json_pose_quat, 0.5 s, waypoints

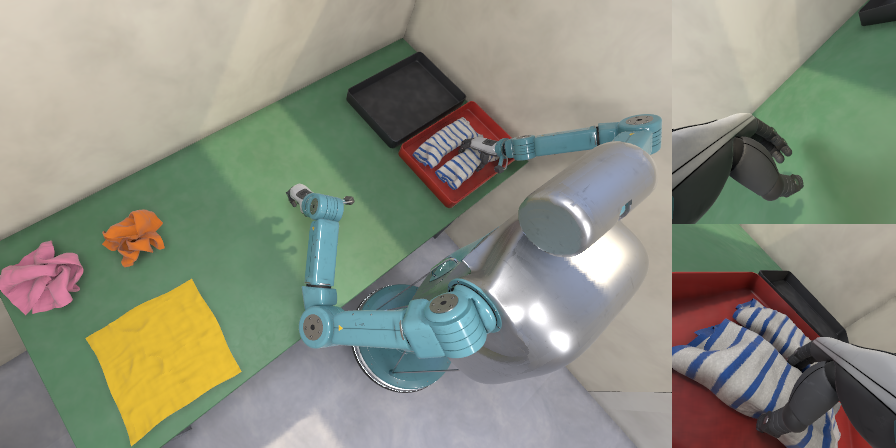R 361 -417 829, 0 0 -100, 100 0 0, 67, tips 15 5 125, 20 86 125, 4 87 125. L 532 217 902, 0 0 -100, -100 0 0, 30, tips 15 -24 124, 21 -69 126, 4 -70 125. Base. Camera 164 550 1939, 23 -34 -91, -62 -77 13
{"right": {"position": [0.361, -0.417, 0.829], "rotation": [0.000, 0.706, 0.708, -0.001], "gripper": 0.067, "thumb": [0.015, 0.005, 0.125], "index": [0.020, 0.086, 0.125], "middle": [0.004, 0.087, 0.125]}, "left": {"position": [0.532, 0.217, 0.902], "rotation": [0.000, 0.707, -0.707, 0.002], "gripper": 0.030, "thumb": [0.015, -0.024, 0.124], "index": [0.021, -0.069, 0.126], "middle": [0.004, -0.070, 0.125]}, "base": [0.000, 0.000, 0.000]}

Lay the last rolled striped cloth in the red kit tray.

{"right": {"position": [0.366, -0.417, 0.824], "rotation": [0.002, 0.702, 0.712, -0.001], "gripper": 0.053, "thumb": [0.016, 0.024, 0.123], "index": [0.021, 0.076, 0.125], "middle": [0.004, 0.083, 0.125]}, "left": {"rotation": [0.000, 0.703, -0.711, 0.000], "thumb": [0.015, -0.025, 0.124]}}
